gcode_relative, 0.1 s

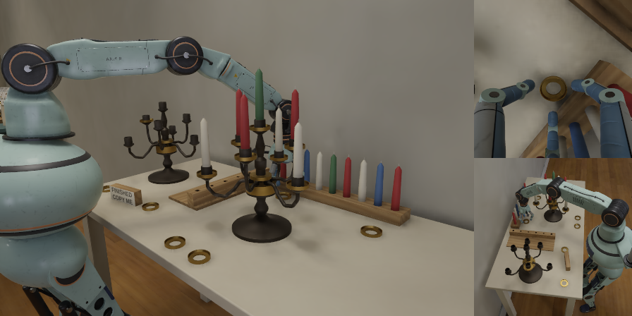R 499 -446 759, -1 0 -100, 97 -24 -1, 67, tips 0 -41 147, 36 21 146, -36 21 146. Base. Camera -542 -919 1172, 82 51 -26, 52 -85 -3

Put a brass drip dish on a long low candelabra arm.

G4 P0
